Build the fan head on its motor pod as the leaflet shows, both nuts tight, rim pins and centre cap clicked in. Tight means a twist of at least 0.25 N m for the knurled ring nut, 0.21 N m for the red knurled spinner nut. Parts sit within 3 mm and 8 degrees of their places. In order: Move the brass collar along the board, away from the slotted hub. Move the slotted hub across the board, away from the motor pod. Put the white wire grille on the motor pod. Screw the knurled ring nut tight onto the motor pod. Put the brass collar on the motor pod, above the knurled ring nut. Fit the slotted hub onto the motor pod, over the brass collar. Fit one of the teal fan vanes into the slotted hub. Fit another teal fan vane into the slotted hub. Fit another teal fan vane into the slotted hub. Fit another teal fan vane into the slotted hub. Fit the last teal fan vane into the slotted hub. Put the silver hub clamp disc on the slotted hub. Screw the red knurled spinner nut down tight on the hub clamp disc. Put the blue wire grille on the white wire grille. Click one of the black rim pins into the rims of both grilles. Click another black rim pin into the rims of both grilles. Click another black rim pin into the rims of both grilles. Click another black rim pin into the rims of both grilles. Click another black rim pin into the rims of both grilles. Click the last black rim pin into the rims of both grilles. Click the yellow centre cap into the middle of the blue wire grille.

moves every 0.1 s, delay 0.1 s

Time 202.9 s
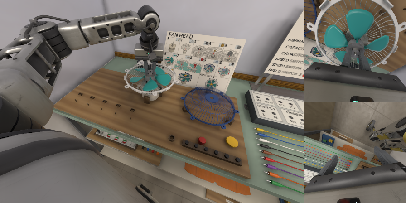C547 R600557217500600500404500471110e597521148 L499576370502599517400500509022e431529334 E532547

hold
L500503500500500500510
L500503500500500500507
hold
hold
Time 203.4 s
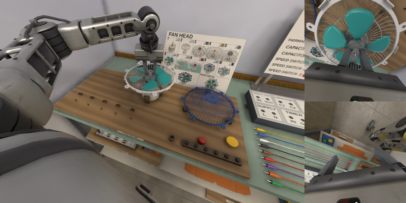C547 R600557217500600500404500471110e597521148 L499576370502598517400500509030e431529334 E532547

L500494499
L500482496
L503472490500495499500
L508469483499486498500e506484501
L514477477498478497500e509486502
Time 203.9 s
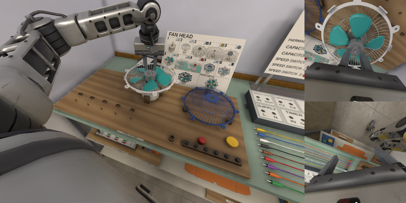C547 R600557217500600500404500471110e597521148 L500568367502599517400501504029e431527334 E532547

L519491474498472496500e514496504
L521504473497469495519e513502504
L521512473497468495500
L521514474497467496500
L522515474498467496500
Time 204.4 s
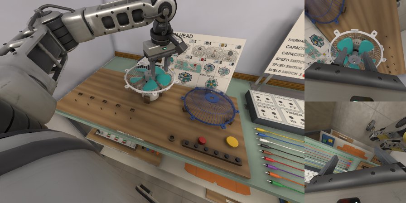C547 R600557217500600500404500471110e597521148 L510567352501599513413508452048e438524335 E532547

L522514474498467496500
L521515474497467496500
L521514474497467496500
L521514474498467496500
L522514474498467497500
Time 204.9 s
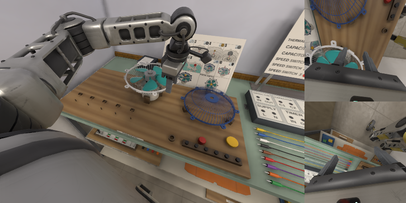C547 R600557217500600500404500471110e597521148 L521574338501600510457509410048e448527337 E532547

L522515474498467497500
L521515474498467497500
L521514474497467498500e524504499
L521514474497467498500e524505498
L522514474498467498500
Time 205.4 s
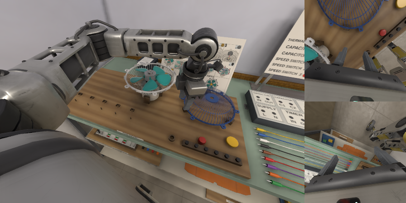C547 R600557217500600500404500471110e597521148 L533582324500600506517506402048e461531337 E532547

L521515473498467498500
L521515474498467499500
L521514474498467499500
L521514474498467499500
L520518475498469499500
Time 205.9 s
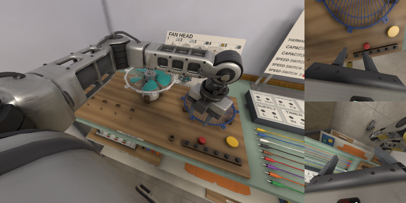C547 R600557217500600500404500471110e597521148 L544590310500600502570502429048e475536335 E532547

L519526476498471499500
L515530482499477500500
L508529490499487500500
L502521497
L500510500
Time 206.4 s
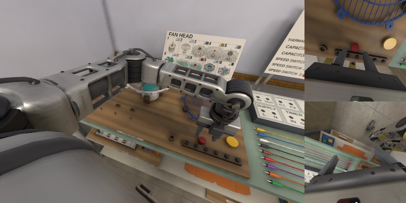C547 R600557217500600500404500471110e597521148 L551604301500600500592500462048e485545330 E532547

hold
hold
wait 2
L500508500
L500516500
L500518500500499500500
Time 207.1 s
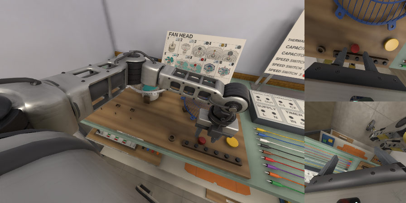C547 R600557217500600500404500471110e597521148 L551606301500600500592500461048e485547329 E532547

L500515500
L500509500
hold
hold
L500500500500500500460
